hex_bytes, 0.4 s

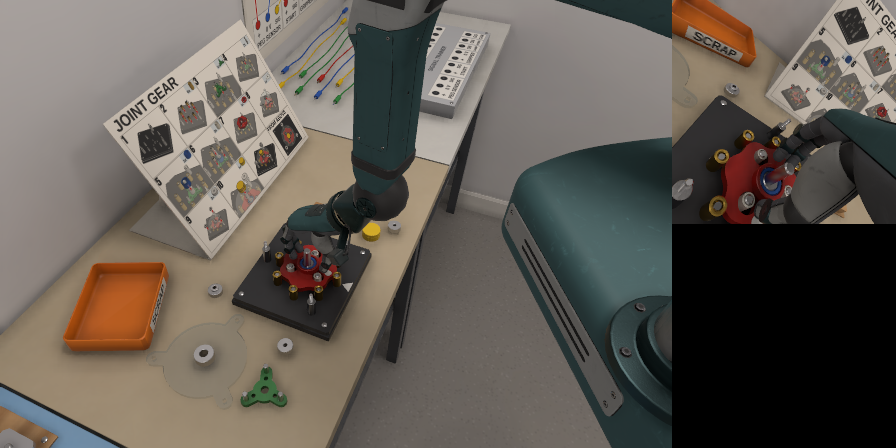R -42 668 569, -2 100 1, -81 -3 59, 44, tips 15 18 124, 24 76 126, 6 77 125. Base. Camera 733, 0 72 70, 100 -1 0

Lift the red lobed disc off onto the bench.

7FF7FA8708057FB8068C1800800800800800800800800800800800800
